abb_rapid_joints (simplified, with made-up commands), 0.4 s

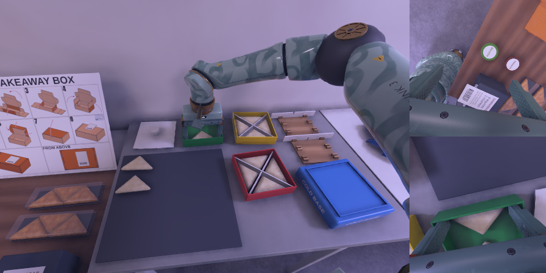R joints 112 25 -120 79 -98 79 -139, 588 -170 32, 0 0 -100, 26 97 1, 97. L joints 127 108 -98 138 148 -136 -8, 286 429 155, -1 0 -100, 100 0 -1, 110. Torso joints 235. Base. Head -21 46. Camera 188 -28 470, 66 -25 -71, -35 -94 0
T_ROB_R: MoveAbsJ [112.4,25.5,-120.0,79.3,-97.7,78.6,-138.8], v10, fine, tool0;
T_ROB_R: g_MoveTo 97.3;
T_ROB_L: MoveAbsJ [127.3,108.3,-97.6,137.7,148.1,-135.5,-8.4], v10, fine, tool0;
T_ROB_L: g_MoveTo 110.0;
Set_torso [234.6];
Set_base [0.0,0.0,0.0];
Set_head [-20.5,45.6];

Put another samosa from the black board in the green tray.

T_ROB_R: MoveAbsJ [116.2,25.0,-118.8,80.7,-96.9,82.6,-130.1], v100, fine, tool0;
T_ROB_L: MoveAbsJ [127.3,108.3,-97.7,137.7,148.0,-135.5,-8.5], v10, fine, tool0;
Set_head [-20.4,45.6];
